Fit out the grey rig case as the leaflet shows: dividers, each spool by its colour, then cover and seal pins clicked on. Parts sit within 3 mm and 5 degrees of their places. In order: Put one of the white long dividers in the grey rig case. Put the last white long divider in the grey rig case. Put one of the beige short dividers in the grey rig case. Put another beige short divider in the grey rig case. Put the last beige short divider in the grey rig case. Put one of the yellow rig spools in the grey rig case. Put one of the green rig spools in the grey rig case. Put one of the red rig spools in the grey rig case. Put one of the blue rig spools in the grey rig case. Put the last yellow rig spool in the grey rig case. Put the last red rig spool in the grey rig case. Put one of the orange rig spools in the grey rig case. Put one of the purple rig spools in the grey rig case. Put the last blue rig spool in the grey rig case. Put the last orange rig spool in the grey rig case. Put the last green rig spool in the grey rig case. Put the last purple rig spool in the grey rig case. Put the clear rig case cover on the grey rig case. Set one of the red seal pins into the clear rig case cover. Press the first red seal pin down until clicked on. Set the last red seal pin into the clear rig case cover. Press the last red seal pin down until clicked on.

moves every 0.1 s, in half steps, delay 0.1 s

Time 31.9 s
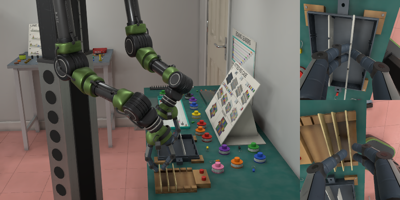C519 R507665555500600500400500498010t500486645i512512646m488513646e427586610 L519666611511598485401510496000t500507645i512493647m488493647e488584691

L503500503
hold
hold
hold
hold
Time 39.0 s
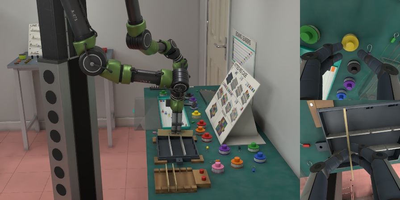C519 R526664632494599490502490401000t500492644i512506646m488507646e447583615 L544665806500600500596500528029t500523646i512478647m488478647e487584729

hold
L496498498
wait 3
R497506497
R496512496
R498518494
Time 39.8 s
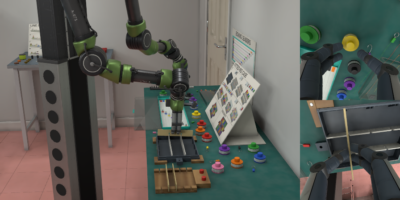C519 R526664632494599490502490401000t500492644i512506646m488507646e447583615 L544665806500600500596500527029t500523646i512478647m488478647e487584729

R497518497
R500518497
R501518499t500512495i500488494m500489495
R501518499499500496500
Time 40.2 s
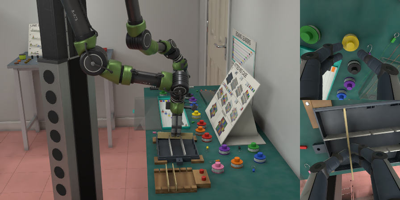C519 R526667631494599490502490401000t500492644i512506647m488507646e448583615 L544665806500600500596500527029t500523646i512478647m488478647e487584729

R500518500499500493500
R494520500499500490500
R494520500501500489500
R493518498502500490500
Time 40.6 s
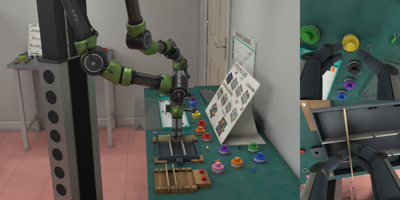C519 R526670631496599489502489401000t500492645i512506646m488506646e448583615 L544665806500600500596500527029t500523646i512478647m488478647e487584729

R494516500
hold
R497506500500500497500
hold
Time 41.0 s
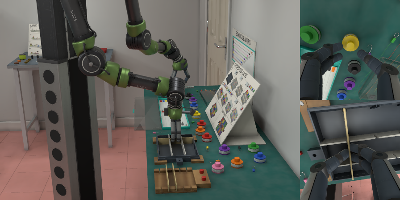C519 R526673631500600490502490401000t500492645i512506646m488506646e446584614 L544665806500600500596500527029t500523646i512478647m488478647e487584729

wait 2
Rt500509496i500491496m500492496
Rt500503499i500497499m500497499
Rt500499500i500501500m500501500
Rt500498500i500502500m500502500
Rt500497500i500503500m500503500
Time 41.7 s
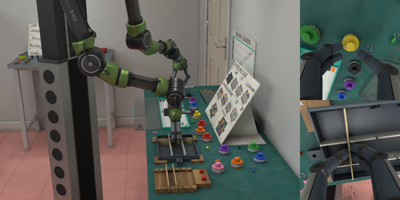C519 R526673631501599490501490401000t500490645i512507647m488508647e445584614 L544665806500600500596500527029t500523646i512478647m488478647e487584729

Rt500496500i500504500m500504500
Rt500494500i500506500m500506500
Rt500496500
hold
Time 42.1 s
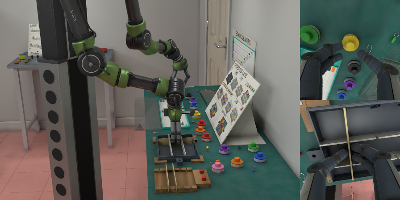C519 R526674631501599490502490401009t500486645i512512647m488512646e445584614 L544665806500600500596500527029t500523646i512478647m488478647e487584729

hold
R499494499
R497476497500502500500t500500501
R496456490503506500500t500501501i500499500m500499500
R492438464507522499500t500503499i500497499m500497499
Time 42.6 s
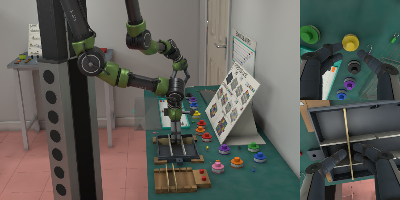C519 R526673631501600490501490401013t500484645i512514647m488514646e445584614 L544665806500600500596500527029t500523646i512478647m488478647e487584729

R486432433513540499500t500501500i500499500m500499500
R482442401514558498500t500501500
R478458381513568499500
R477476371509576498500
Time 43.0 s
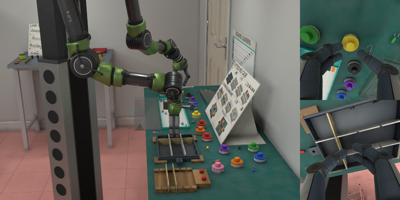C519 R525663623500600495484495401010t500486645i512513646m488513646e438585612 L544665806500600500596500527029t500523646i512478647m488478647e487584729

R476488367504578499500
R474500365503580500500
R474506365500580500500
R474512365500580500500
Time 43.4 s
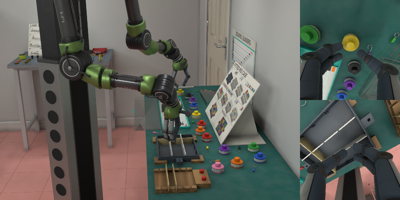C519 R521660603500600500445500416010t500486646i512513647m488513646e431586611 L544665806500600500596500527029t500523646i512478647m488478647e487584729

R474514365499580499500
R473516364497580500500
R473516364497580500500
R475516370497576500500
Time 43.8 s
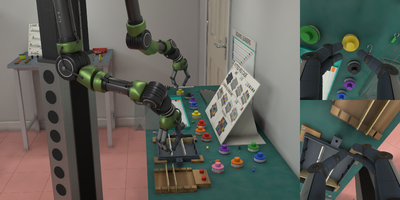C519 R518662581500600501415501448010t500486646i512513647m488513646e428586610 L544665806500600500596500527029t500523646i512478647m488478647e487584729

R478514378497572500500
R481512397497560500500
R485510420497548500500
R490506450497530500500
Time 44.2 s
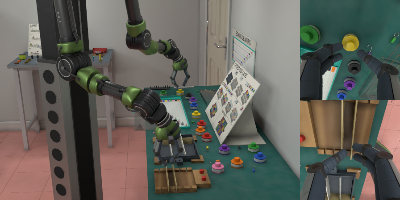C519 R515665562500600501401500485010t500486646i512513647m488513646e430586608 L544665806500600500596500527029t500523646i512478647m488478647e487584729

hold
hold
hold
R497500500500500500500
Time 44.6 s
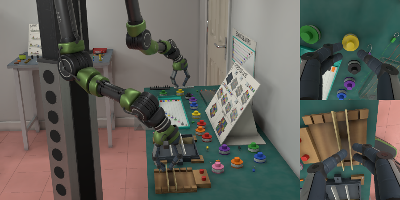C519 R514665556500600500400500498010t500486646i512513647m488513646e431586607 L544665806500600500596500527029t500523646i512478647m488478647e487584729

hold
R499508499
R499522499
R499534499
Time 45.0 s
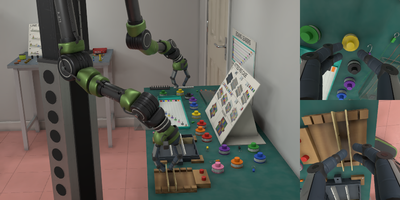C519 R514666556500600500400500498010t500486646i512513647m488513646e431586607 L544665806500600500596500527029t500523646i512478647m488478647e487584729

R497540500
R499534499t500505500i500495500m500496500
R497522500
Rt500505500i500495500m500495500
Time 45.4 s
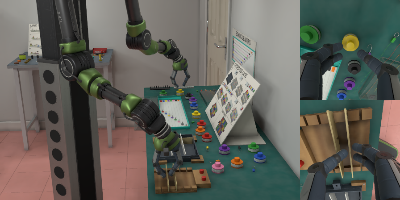C519 R514672555500600500400500498007t500488646i512511647m488512646e433586605 L544665806500600500596500527029t500523646i512478647m488478647e487584729

Rt500505500i500495500m500495500
Rt500504500i500495500m500495500
Rt500501500i500499500m500499500
R497494500t500506497i500495498m500496498
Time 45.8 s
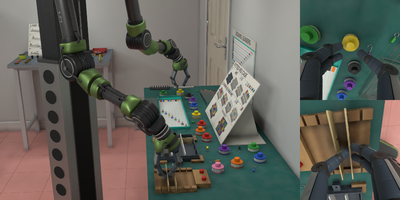C519 R514673555500600500400500498000t500491646i512508648m488508647e433585605 L544665806500600500596500527029t500523646i512478647m488478647e487584729

R497480500t500512494i500491496m500492496
R499458508500494500500t500516492i500488494m500489495
R503436524500482500500
R507428550500464500500i500487494m500489495
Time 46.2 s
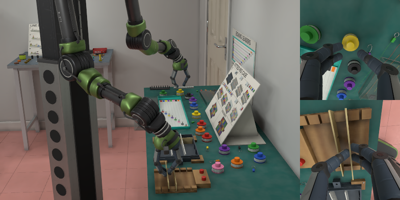C519 R514669556500600500400500497000t500493645i512507647m488508646e432586606 L544665806500600500596500527029t500523646i512478647m488478647e487584729

R514430576500446503500m500488495
R518444599501430504500
R521460612500420506500
R523476616500416506500
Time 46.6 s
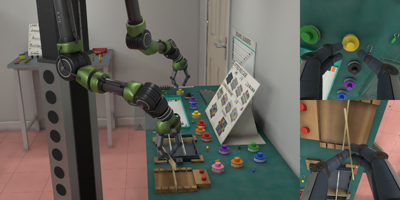C519 R516659568499600499405498468000t500493645i512507647m488508646e429586609 L544665806500600500596500527029t500523646i512478647m488478647e487584729

R522486619500416506500
R522494619499416508500
R522498619499416508500
R521500617499414508500
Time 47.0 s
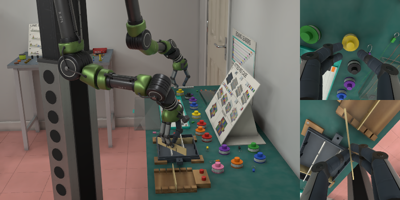C519 R520656587496600496429494429000t500493645i512507647m488508646e431586610 L544665806500600500596500527029t500523646i512478647m488478647e487584729

R521502617499414508500
R521508617501416507500
R520520613501420507500
R518532602500428506500
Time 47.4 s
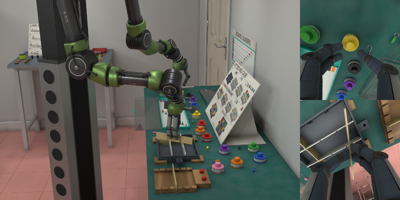C519 R523657605493600492469491405000t500493645i512507647m488508646e437585610 L544665806500600500596500527029t500523646i512478647m488478647e487584729

R513542582500442506500
R508538557500460503500
R502524533501478501500
hold
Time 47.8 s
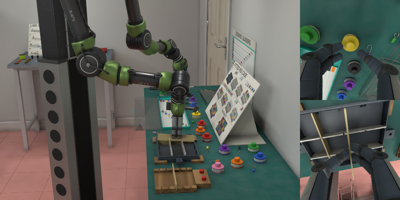C519 R526663618493599490500490401000t500493645i512507647m488508646e446584611 L544665806500600500596500527029t500523646i512478647m488478647e487584729

hold
R497500500
hold
R499500499
R499506499504500499500
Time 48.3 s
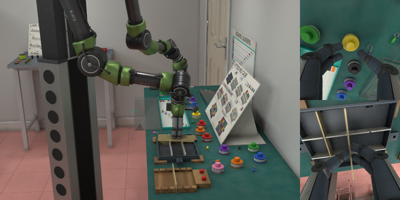C519 R526664619494599490502490401000t500493645i512507647m488508646e447583612 L544665806500600500596500527029t500523646i512478647m488478647e487584729

R497510497506502498500
R497516497
R497518497
R501518499
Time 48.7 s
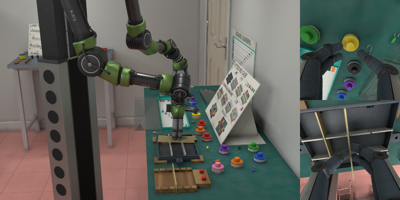C519 R526666619494600492502492400000t500493645i512507647m488508646e447583611 L544665806500600500596500527029t500523646i512478647m488478647e487584729

R503518500
R503518500500500497500
R499518501500500494500
R494520500501500492500
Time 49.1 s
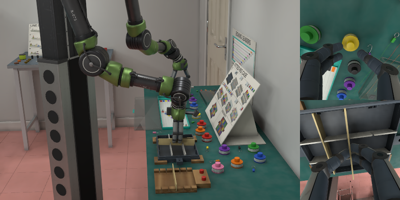C519 R527669619494600493501493400000t500493645i512507647m488508646e449583611 L544665806500600500596500527029t500523646i512478647m488478647e487584729

R493520498501500489500
R493520498
R494516500502500493500
hold
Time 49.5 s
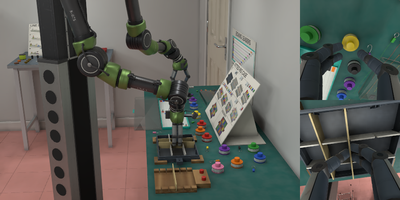C519 R526672619499600493501493400000t500493645i512507647m488508646e447583611 L544665806500600500596500527029t500523646i512478647m488478647e487584729

hold
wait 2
Rt500507497i500494497m500494497
Rt500501500i500499500m500499500
Rt500498500i500502500m500502500
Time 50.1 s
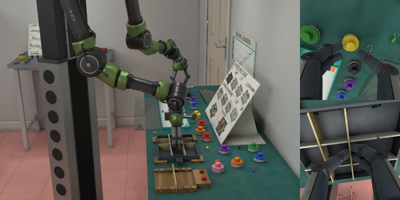C519 R526673619501600493501493400000t500492646i512508647m488508647e446583611 L544665806500600500596500527029t500523646i512478647m488478647e487584729

Rt500497500i500503500m500503500
Rt500496500i500504500m500504500
Rt500494500i500506500m500506500
Rm500504500
Ri500503500
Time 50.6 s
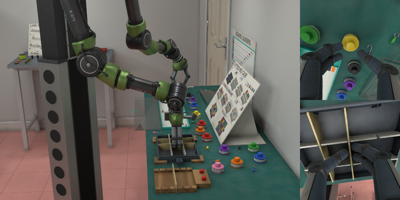C519 R526673619501600493501493400009t500487646i512513647m488513647e446583611 L544665806500600500596500527029t500523646i512478647m488478647e487584729

R497500500
hold
R497488497
R498466494500502500500
R496444480503514500500t500501500i500498500m500499500
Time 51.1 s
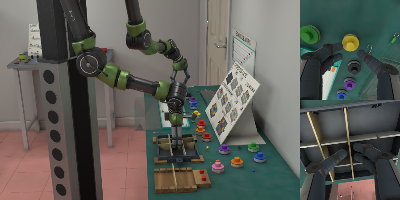C519 R526673619501600493501493400013t500485646i512515647m488514647e446584611 L544665806500600500596500527029t500523646i512478647m488478647e487584729

R493430456507532499500
R490434429510550499500
R489450409510564499500m500499500
R488468396507572499500
